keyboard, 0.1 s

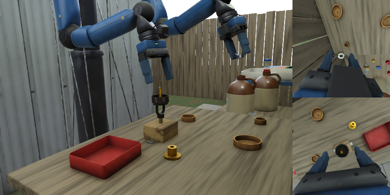R 40 96 781, 21 95 -23, -75 0 -66, 82. L 344 30 886, 24 93 -28, -40 36 84, 51. Base. Camera 303, -1 20 98, 100 4 0

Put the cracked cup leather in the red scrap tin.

R> f12 L> x10
